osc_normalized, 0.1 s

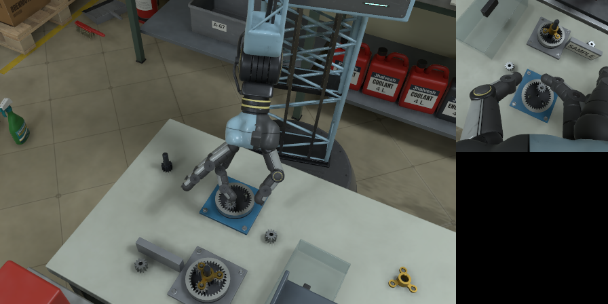R 658 -70 97, 62 4 -78, 14 -99 5, 37, tips 0 -32 176, 30 124 157, 0 28 178, -30 124 157. Camera 1208 16 903, -62 -14 -77, -23 97 0

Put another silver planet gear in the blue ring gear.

[0.023, 0.066, -0.001, 0.005, 0.030, 0.111, 0.54, 0.000, 0.000, 0.000, 0.000, 0.000, 0.000, 0.000, 0.000, 0.000, 0.000, 0.000, 0.000]
